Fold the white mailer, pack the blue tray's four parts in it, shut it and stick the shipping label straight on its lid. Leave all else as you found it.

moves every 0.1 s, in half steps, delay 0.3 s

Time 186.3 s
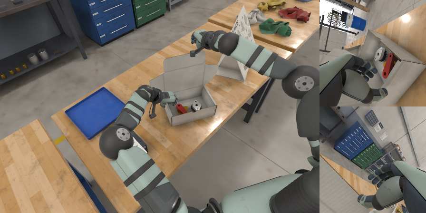C550 R525619433489590543478456587036t513515604i518564605m503564605r489564602e585594342 L494677400497594533404507474035t512484604i518436605m503436605r489436603e458611312

R500554500485500496500i500495500m500495500 L502548495r500506500
R501556497488500497500t500504500i500495500m500495500r500496500 L500546500t500496500i500506500m500505500r500506500
R505554496489500496500t500504500i500495500m500495500r500496500 L502540499t500496500i500506500m500505500r500506500
R505552496492500497500i500495500m500495500r500496500 L504532498t500496500i500506500m500505500r500506499
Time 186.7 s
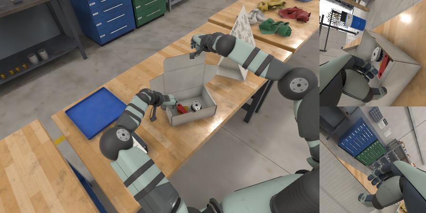C550 R525625433491593536477463590029t513518604i518561605m503560605r489561602e583596343 L494682399497594533404507474028t512481604i518441606m503440605r489440603e457613313

R505542496493500499500t500504500i500495500m500495500r500496500 L504520498t500496500i500506500m500505500r500506499
R503530496t500504500i500495500m500495500r500496500 L501510497t500496500i500506500m500505500r500506500
R503516496497500499500t500504500i500495500m500495500r500496500 L501502497t500496500i500506500m500505500r500505500
R503506496t500504500i500495500m500495500r500496500 Lt500495500i500506500m500505500r500505500
